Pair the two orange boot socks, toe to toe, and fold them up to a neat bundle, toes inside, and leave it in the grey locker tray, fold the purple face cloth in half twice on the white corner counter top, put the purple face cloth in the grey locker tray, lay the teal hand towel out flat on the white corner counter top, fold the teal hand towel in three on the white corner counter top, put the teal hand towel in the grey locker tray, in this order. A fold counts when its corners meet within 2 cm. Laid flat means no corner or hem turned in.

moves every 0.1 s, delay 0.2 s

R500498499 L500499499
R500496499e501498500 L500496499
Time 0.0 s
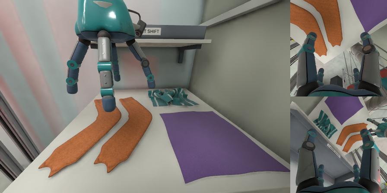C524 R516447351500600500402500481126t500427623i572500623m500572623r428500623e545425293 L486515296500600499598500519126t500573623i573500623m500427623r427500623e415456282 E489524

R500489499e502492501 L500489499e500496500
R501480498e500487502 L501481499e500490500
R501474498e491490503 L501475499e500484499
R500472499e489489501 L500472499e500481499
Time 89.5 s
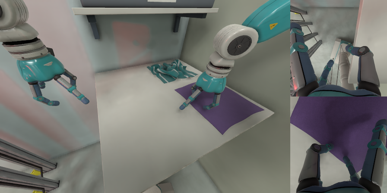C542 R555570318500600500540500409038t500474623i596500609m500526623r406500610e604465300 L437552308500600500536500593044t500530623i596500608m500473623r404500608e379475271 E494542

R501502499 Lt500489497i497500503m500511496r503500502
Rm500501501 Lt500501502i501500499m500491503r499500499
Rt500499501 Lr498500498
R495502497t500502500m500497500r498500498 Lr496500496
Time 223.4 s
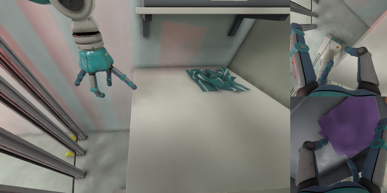C542 R555491370506600500525498403073t500457623i598500607m500543623r403500607e581445304 L468550315500600500511500599043t500528623i596500609m500472623r404500608e405471288 E494542

R494500509500508500500
R496501507500506500500
R499501503501503500500
hold
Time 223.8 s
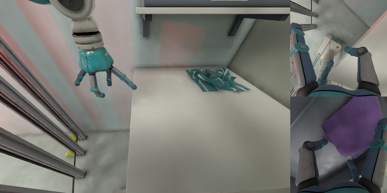C542 R553491373505600499516498401073t500457623i598500607m500543623r403500607e574447305 L468550315500600500511500599043t500528623i596500609m500472623r404500608e406471288 E494542

hold
hold
R499498499t500504500m500496500
hold
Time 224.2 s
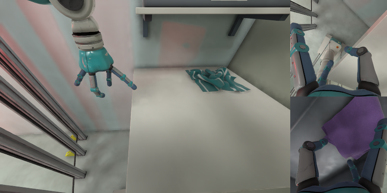C542 R553492374505600500514499401073t500457623i598500607m500543623r403500607e572448305 L468550315500600500511500599043t500528623i596500609m500472623r404500608e405471288 E494542

Rt500503500m500497500
hold
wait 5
R500501500500502500500
R500503500500504500500
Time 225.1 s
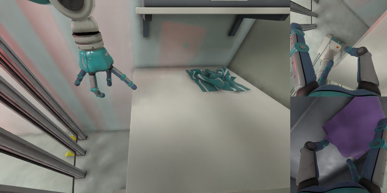C542 R553491374505600500514499401066t500460623i598500607m500540623r403500607e571448305 L468550315500600500511500599043t500528623i596500609m500472623r404500608e406471288 E494542

R500504500
R500503500501502500500
R500503499
R501503499
